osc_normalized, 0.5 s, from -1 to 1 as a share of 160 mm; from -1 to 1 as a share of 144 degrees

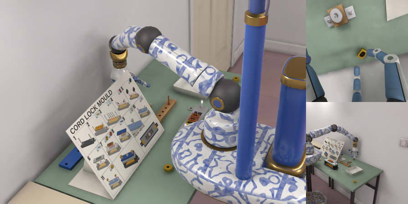R 616 -234 56, 0 0 -100, 74 67 0, 110, tips 0 -118 121, 31 17 147, -31 18 147. Base. Camera -344 1198 1209, 40 -71 -57, -89 -46 -5

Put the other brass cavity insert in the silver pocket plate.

[-0.006, 0.031, -0.079, 0.000, 0.000, -0.003, -0.56, 0.000, 0.000, 0.000, 0.000, 0.000, 0.000, 0.000, 0.000, 0.000, 0.000, 0.000, 0.000]
